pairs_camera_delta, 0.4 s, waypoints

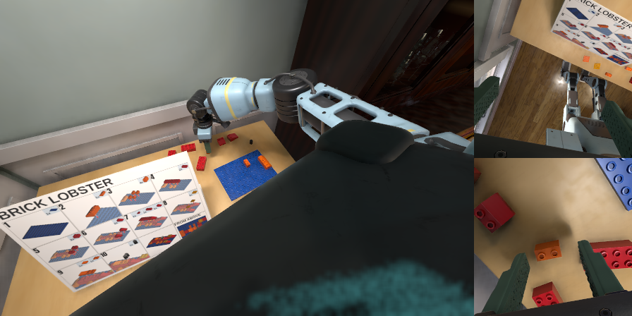R -122 -57 728, 0 60 80, 7 80 -59, 53. L -433 15 -39, 0 59 81, 82 -47 34, 110. Base. Head -35 54. Camera 611, 0 -59 -81

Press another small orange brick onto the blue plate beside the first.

R: position x=-10 y=+2 z=+12 rotation rx=+0.6 ry=-0.1 rz=+0.2 | L: position x=+0 y=+0 z=-1 rotation rx=-0.1 ry=+0.1 rz=+0.0 | base forward=+0 left=+0 turn_left=+0.0 | head pan=+0.2 tilt=-0.1
